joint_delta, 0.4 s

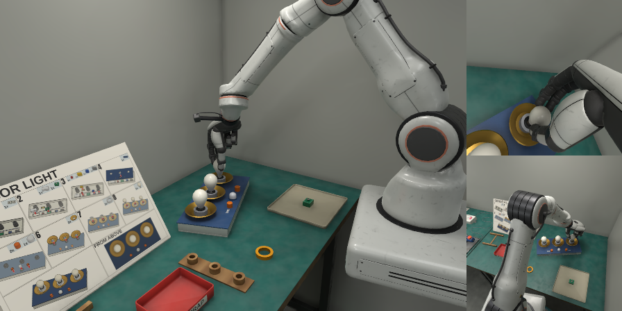R joints 16 32 104 -67 26 79, 673 -236 110, -1 0 -100, 66 -76 -1, 34, tips 23 38 176, 34 93 178, 9 94 178, -14 61 80, -31 59 72. Torso joints 576. Base. Camera 151 775 594, 39 -84 -37, -91 -41 -1

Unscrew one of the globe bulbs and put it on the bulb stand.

R520490519509424462504t500496500i500502499m500502499r500500500l501499501 B500500500
